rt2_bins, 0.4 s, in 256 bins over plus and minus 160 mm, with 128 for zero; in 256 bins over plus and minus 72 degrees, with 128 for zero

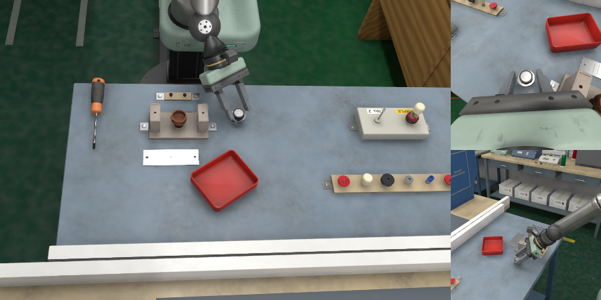R 533 87 43, 63 39 -67, 53 -85 0, 44. Base. Camera 1269 -106 1067, -51 13 -85, 7 99 10

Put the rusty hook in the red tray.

0 129 119 147 128 128 125 154 128 128 128
